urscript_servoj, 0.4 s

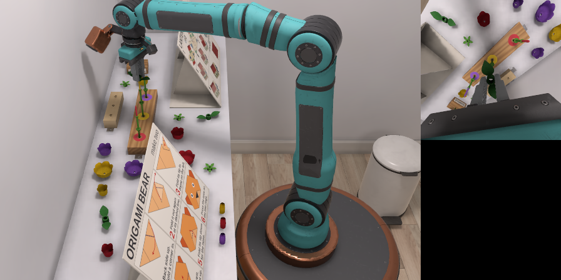R joints 19 2 95 0 82 6, 649 -198 201, 0 0 -100, 42 91 0, 18. Base. Camera 296 1019 1048, 7 -74 -67, -100 -10 0
servoj([0.3248, 0.0382, 1.6609, -0.0010, 1.4363, 0.1050])
rq_move(214)
set_base([0.000, 0.000, 0.0000])

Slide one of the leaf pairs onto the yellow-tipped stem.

servoj([0.3222, 0.0406, 1.7250, 0.0010, 1.3685, 0.1073])
rq_move(216)
set_base([0.000, 0.000, 0.0003])
